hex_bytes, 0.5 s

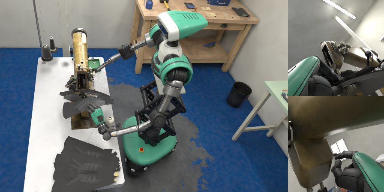R -255 1121 1082, 13 13 -98, -80 -58 -18, 0, tips 33 78 94, 29 110 121, 6 40 64, -10 38 59, -22 37 54. L -137 1177 1030, -60 16 78, 10 99 -13, 0, tips 15 -37 126, 22 -52 126, 3 -50 126, -12 -47 122, -27 -49 110. Base. Camera 1367, 12 71 70, 99 -16 0

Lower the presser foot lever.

800800800800800800FFF8008008008008008008008008008008008008008008007D27F684C800800800FFF800800800800800800800800800800800800800800800800800800
